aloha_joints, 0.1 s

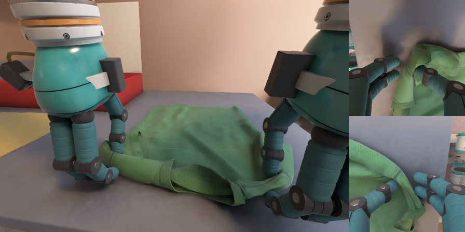R joints 135 52 -113 142 -105 58 120, 335 -84 832, 17 5 -98, -99 2 -17, 22, tips 0 -21 146, 12 18 147, -12 19 147. L joints 129 61 -111 142 -105 63 109, 352 127 828, 16 0 -99, 99 0 16, 22, tips 0 20 146, 12 -18 147, -12 -19 147. Torso joints 399. Base. Head 8 22. Camera 189 13 963, 92 13 -37, 14 -99 0
[2.256, 1.065, -1.931, 2.472, -1.829, 1.093, 1.910, 0.17, 0.000, 0.020, 0.146, 0.012, -0.018, 0.147, -0.012, -0.019, 0.147, 2.350, 0.912, -1.966, 2.476, -1.839, 1.005, 2.096, 0.18, 0.000, -0.021, 0.146, 0.012, 0.018, 0.147, -0.012, 0.019, 0.147, 0.399, 0.000, 0.000, 0.000, 0.138, 0.384]

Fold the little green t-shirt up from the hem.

[2.259, 1.075, -1.924, 2.464, -1.788, 1.084, 1.878, 0.23, 0.000, 0.024, 0.145, 0.012, -0.023, 0.146, -0.012, -0.022, 0.147, 2.358, 0.918, -1.958, 2.467, -1.788, 0.995, 2.052, 0.23, 0.000, -0.024, 0.145, 0.012, 0.022, 0.146, -0.012, 0.023, 0.146, 0.398, 0.000, 0.000, 0.000, 0.139, 0.384]
